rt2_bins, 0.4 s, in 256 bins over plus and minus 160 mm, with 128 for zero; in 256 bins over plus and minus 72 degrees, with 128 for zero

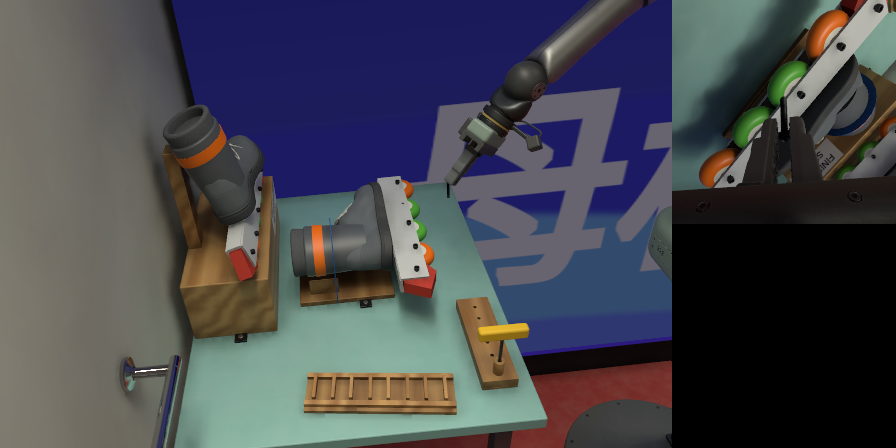R 484 -206 195, 62 16 -77, 49 69 54, 9. Base. Camera 750 791 833, -2 -81 -58, -99 8 -7

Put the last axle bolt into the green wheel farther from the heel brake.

0 160 103 122 90 127 159 255 128 128 128
